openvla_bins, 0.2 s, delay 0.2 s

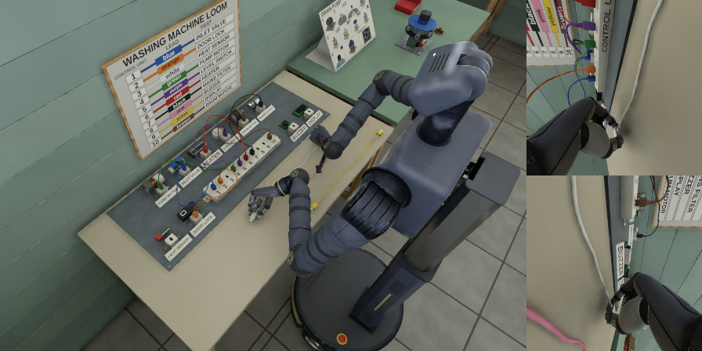R 264 -161 1567, 46 -12 88, -79 -52 34, 4, tips 15 33 124, 15 61 126, 7 44 64, -10 41 57, -22 41 51. L -32 145 1339, -38 91 15, 87 41 -27, 4, tips 15 -33 124, 16 -61 126, 7 -44 65, -10 -41 58, -21 -40 53. Base. Camera 1194, 3 -58 -81

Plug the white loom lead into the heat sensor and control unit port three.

126 121 114 115 118 146 0 128 128 128 128 128 128 128 128 128 127 130 127 128 128 128 131 117 117 149 148 130 0 129 129 128 128 127 128 128 127 128 128 128 128 128 128 128 128 128 128
